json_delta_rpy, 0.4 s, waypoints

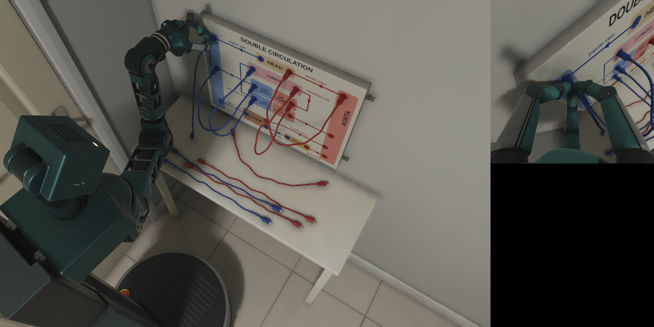R 629 228 443, 80 -20 -56, -58 -48 -66, 5, tips 0 -9 150, 9 5 152, -10 6 151. Base. Camera 30 -455 1262, 37 33 -87, 65 -76 -2

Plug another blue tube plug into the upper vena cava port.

{"arm": {"position": {"x": 0.7, "y": 0.0, "z": -0.8}, "rotation": {"roll": 0.0, "pitch": 0.1, "yaw": 0.0}, "grip": 0.07, "thumb": {"thumb_x": 0.0, "thumb_y": -7.0, "thumb_z": 1.6}, "index": {"index_x": 3.5, "index_y": 2.0, "index_z": 0.0}, "middle": {"middle_x": -3.0, "middle_y": 1.5, "middle_z": 0.0}}}
